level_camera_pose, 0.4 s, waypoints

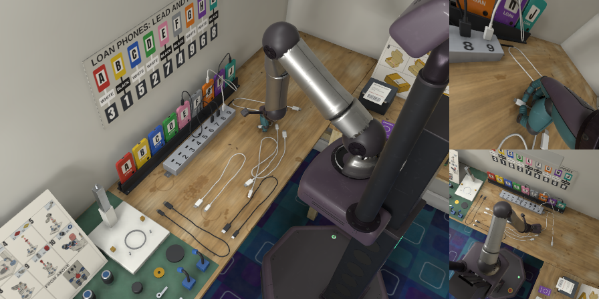R 157 1166 1110, 1 100 0, -3 0 100, 1, tips 18 34 106, 20 56 109, 7 44 65, -10 42 58, -21 41 53. Base. Camera 1168, 0 76 65, 100 0 0
R539791528501600500497500600001t500500500i500500500m500500500r500500500l500500500 B500500500

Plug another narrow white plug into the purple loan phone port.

R539785527500600501497499600000t500506497i500492495m500501498r499501498l500500499
